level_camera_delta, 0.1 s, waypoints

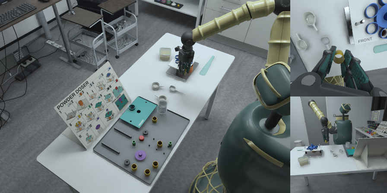R 234 1033 1145, -1 100 -1, 88 1 47, 25. Base. Camera 1185, -1 75 67, 100 1 0

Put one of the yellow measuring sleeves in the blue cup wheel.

R516488616501500500490 B500500501
